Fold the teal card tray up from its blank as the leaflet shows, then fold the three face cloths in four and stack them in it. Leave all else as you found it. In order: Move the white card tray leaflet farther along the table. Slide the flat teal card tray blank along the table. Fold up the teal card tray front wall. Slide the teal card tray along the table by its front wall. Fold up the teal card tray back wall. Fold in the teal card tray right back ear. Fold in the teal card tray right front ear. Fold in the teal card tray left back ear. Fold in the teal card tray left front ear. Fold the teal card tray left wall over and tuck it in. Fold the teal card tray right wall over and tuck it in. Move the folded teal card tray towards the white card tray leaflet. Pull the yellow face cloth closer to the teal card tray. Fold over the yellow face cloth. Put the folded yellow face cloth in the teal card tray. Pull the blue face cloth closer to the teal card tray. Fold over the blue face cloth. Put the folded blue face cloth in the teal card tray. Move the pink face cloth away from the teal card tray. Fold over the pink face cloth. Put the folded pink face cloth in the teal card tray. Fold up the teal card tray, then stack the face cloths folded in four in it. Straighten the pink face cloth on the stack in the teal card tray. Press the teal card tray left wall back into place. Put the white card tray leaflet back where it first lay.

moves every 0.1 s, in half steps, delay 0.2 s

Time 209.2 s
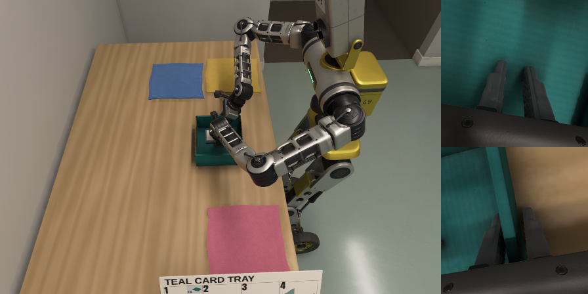C552 R500769499455589498495499600020e528694567 L501775472498593535600500506019e536704392

R498470499500500471500
R498474499502500472500
R496476498502500472500
R496480498500500471500
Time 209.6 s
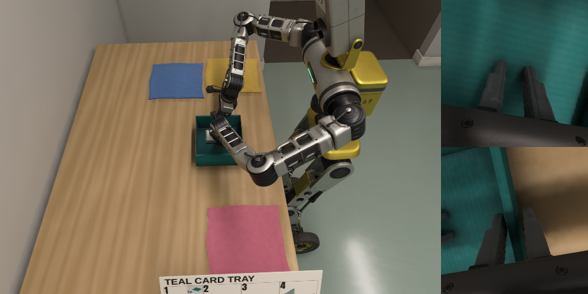C552 R500762499474597499495500600020e527687567 L501775472498594535600500506019e536704392

R498482499500500471500
R497486501499500478500
R497492501501500485500
R498498499502500492500
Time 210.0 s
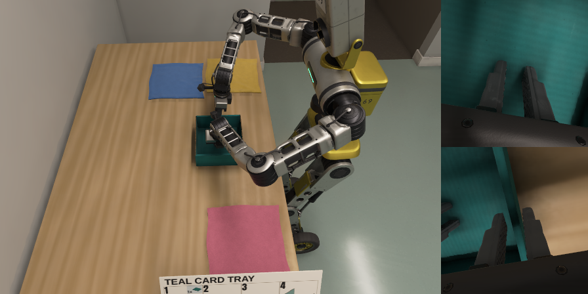C552 R500757498493600500495500600020e526685565 L501775472498594535600500506019e536704392

hold
hold
hold
hold
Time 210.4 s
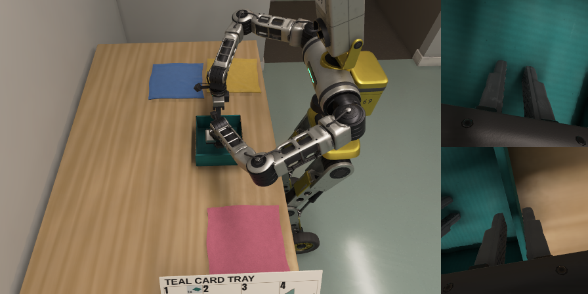C552 R500756498500600501494499600020e525685564 L501775472498594535600500506019e536704392

R498504490
R498504481
R498506481
R498508486
R498512490
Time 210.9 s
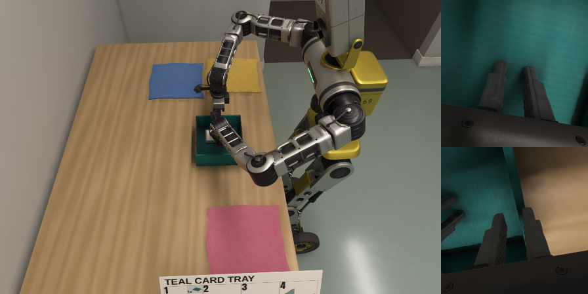C552 R500756495500600501494499600020e524685561 L501775472498593535600500506019e536704392

R497514496e498502495
R497516501e499502497
R496518503e500504500
R496522503e500506500
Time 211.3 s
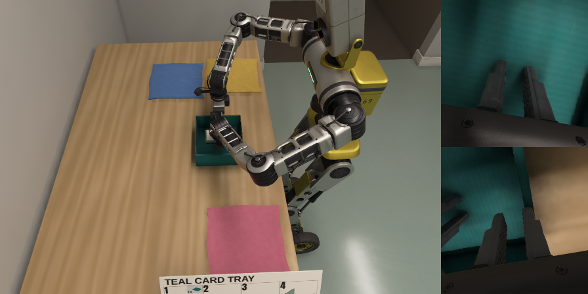C552 R500758494500600501494499600020e523686560 L501775472498594535600500506019e536704392

R497528505
R497532507
R497534507
R497534507
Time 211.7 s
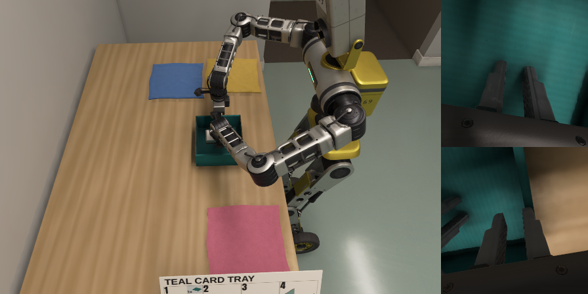C552 R500758494500600501494499600019e523685559 L501775472497593536600501506019e536704392

hold
hold
hold
hold
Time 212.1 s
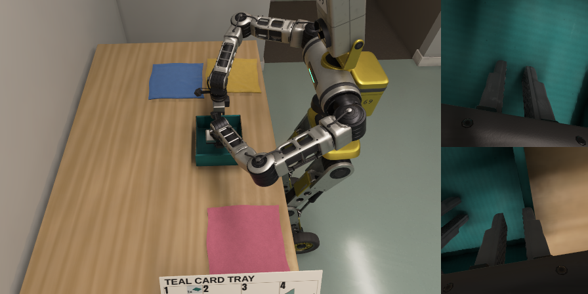C552 R500758494499600501494499600020e523685559 L501775472497593536600501506019e536704392

R497518507 L502522496496500498500
R498500510 L502516496495500497500
R496476514496496498500 L502508496493500497500
R497456521498492499500 L502496496492500498500
R503452526498482499500 L504484495491500500500
